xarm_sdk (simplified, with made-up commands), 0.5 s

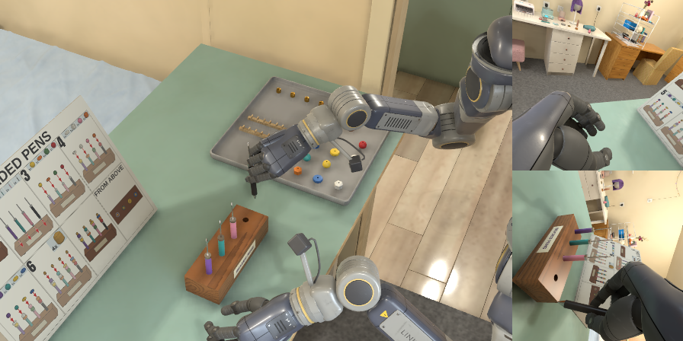R 518 -176 129, 68 -19 -71, 43 89 17, 1, tips 15 35 124, 16 56 126, 7 45 63, -10 42 56, -22 41 51. L 526 191 160, 73 -37 -57, -45 -89 0, 25, tips 15 -27 124, 21 -66 125, 4 -67 125, -12 -67 122, -27 -69 109. Base. Camera 393 808 1111, 9 -71 -70, -99 -12 0
right.set_servo_cartesian([518.1, -176.3, 129.3, 166.2, 42.8, 144.6])
right.set_gripper_position(6)
right.move_thumb(15.0, 34.9, 124.3)
right.move_index(16.2, 55.9, 125.7)
right.move_middle(6.8, 45.3, 62.8)
right.move_ring(-9.9, 42.4, 56.0)
right.move_little(-21.7, 41.5, 51.1)
left.set_servo_cartesian([526.2, 190.7, 160.2, 179.9, -55.2, -26.8])
left.set_gripper_position(218)
left.move_thumb(15.1, -27.0, 124.3)
left.move_index(20.9, -66.4, 125.3)
left.move_middle(4.1, -66.8, 125.2)
left.move_ring(-12.4, -67.0, 121.7)
left.move_little(-27.4, -69.1, 109.2)
base.move(0.0, 0.0, 0.0)

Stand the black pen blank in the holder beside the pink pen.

right.set_servo_cartesian([522.5, -125.7, 127.2, 178.9, 54.3, 165.1])
right.set_gripper_position(0)
right.move_thumb(19.0, 49.9, 119.3)
right.move_index(18.9, 40.5, 119.9)
right.move_middle(6.8, 44.7, 63.0)
right.move_ring(-10.0, 42.6, 55.7)
right.move_little(-20.9, 40.6, 51.9)
left.set_servo_cartesian([526.2, 190.7, 159.8, 179.9, -55.1, -26.9])
left.set_gripper_position(221)
left.move_thumb(15.1, -26.8, 124.3)
left.move_index(20.9, -67.0, 125.5)
left.move_middle(4.1, -66.7, 124.8)
left.move_ring(-12.4, -67.1, 121.7)
left.move_little(-27.3, -69.1, 109.2)
base.move(-0.2, -0.1, 0.0)
